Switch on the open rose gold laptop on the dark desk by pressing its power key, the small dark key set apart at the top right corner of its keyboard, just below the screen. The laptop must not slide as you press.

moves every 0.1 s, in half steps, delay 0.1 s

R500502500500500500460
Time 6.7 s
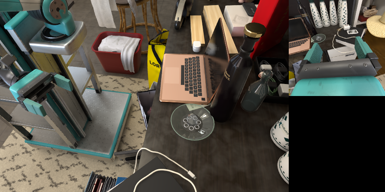C551 R436601333590508458459487410094e369538354

R510502506499496503460
R527504515500488509460
R546506525502480515460
R560508533502474520460
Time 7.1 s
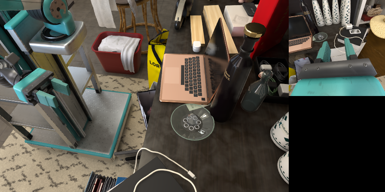C551 R442601335593513465467485407021e375534354

R568512536501470522500
R571514536499468523500
R570514539497468524500
R568516540496470525500
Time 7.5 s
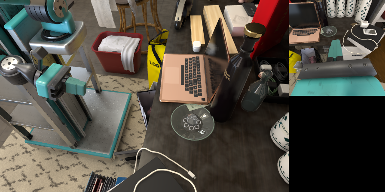C551 R457603343595529487492481402000e392525354

R566518537496472525500
R568520536493470524500
R568522536490470524500
R565522535490472524500
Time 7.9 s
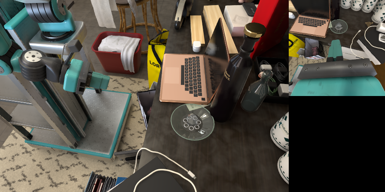C551 R471607351589546505517477404000e410518357

R565524535489472525500
R564526533486470524500
R566526532485470522500
R563526531482472521500
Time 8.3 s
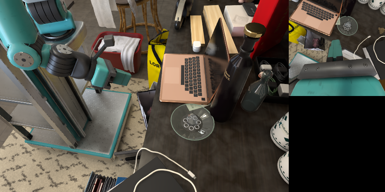C551 R485612358577561518541473413000e427515363

R562528530481474520500
R562530530479474521500
R561532528478474519500
R561532528476474515500
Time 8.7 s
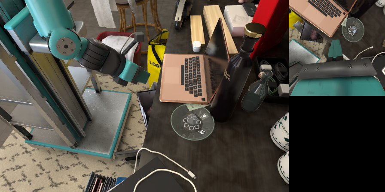C551 R499618364563575521561469428000e441514371

R563534527476474514500
R561534528473474513500
R562536525472474511500
R562536525471474509500
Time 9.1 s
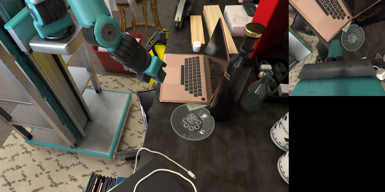C551 R512625370552584517577463448000e455517378

R561536523472476507500
R564536524470476503500
R560536522469476501500
R555534520472478499500
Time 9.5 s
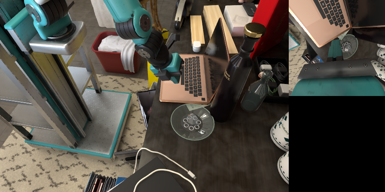C551 R525632374546588507586457471000e467522385

R548530517477482499500
R537524514482486496500
R526516510486490496500
R517512506492494498500
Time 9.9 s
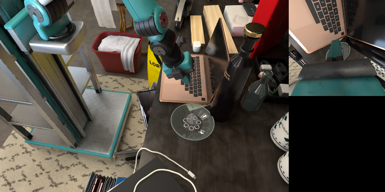C551 R534637378547588500587453488000e474527390

R508506502
hold
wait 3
R500502500
R500502500498500501500
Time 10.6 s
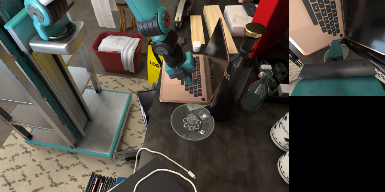C551 R535638378548588499587452489000e475528391

hold
hold
R502504499
R514512497
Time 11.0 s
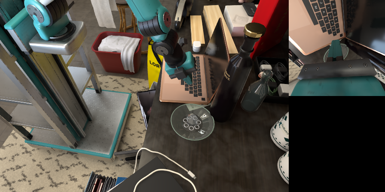C551 R535638378548588498587452490000e475528391

R531522494
R546532493
R553538489
R551546490502500499500
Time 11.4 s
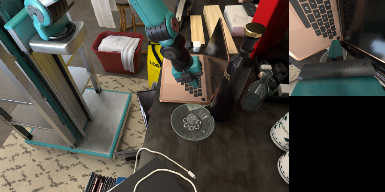C551 R544644376547588498588453490000e480536390

R539544492
R528540496
R517534497
R508530498
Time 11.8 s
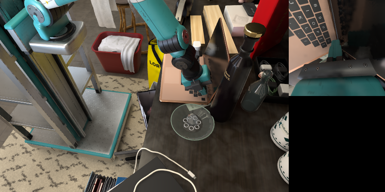C551 R550652375548588499587453489000e485545389

R502526499
R500522500
R498520501
R498514501
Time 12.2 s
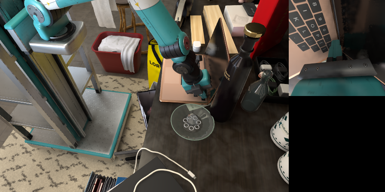C551 R551656375548588499587452489000e486549388

hold
hold
R500500500
R498486501
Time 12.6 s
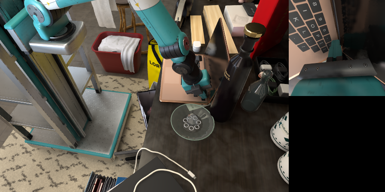C551 R551656375548588499587452490000e486548388

R486466503
R470448503
R453434506
R439424506500500500540
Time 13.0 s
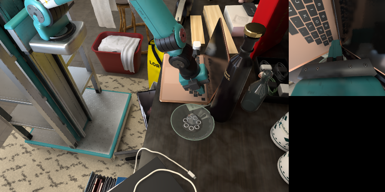C551 R545646375548588499587452489000e481538389

R431418508500500500540
R430422507500500500540
R442434507500500500540
R450444505501500502540
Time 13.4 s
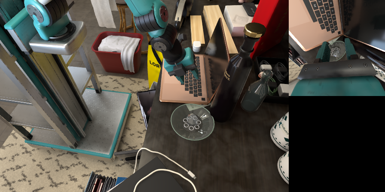C551 R531629377549587499587452489065e468521392

R465464503501500502529
R480482502
R492492502
R498498501
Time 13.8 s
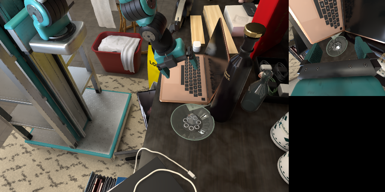C551 R526623378548588499587452489094e463515393

hold
hold
hold
hold
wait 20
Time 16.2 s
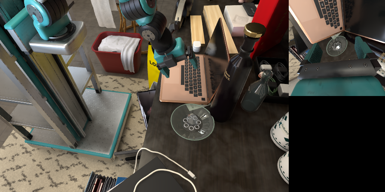C551 R526623378548588499587452489094e463515393

hold
hold
hold
hold
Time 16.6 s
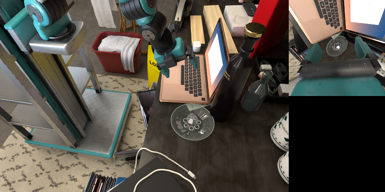C551 R526623378548588499587452489094e463515393

hold
hold
hold
hold
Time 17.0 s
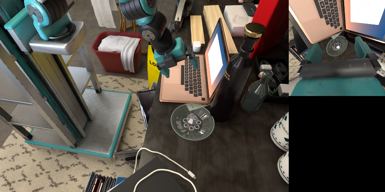C551 R526623378548588499587452489094e463515393

done
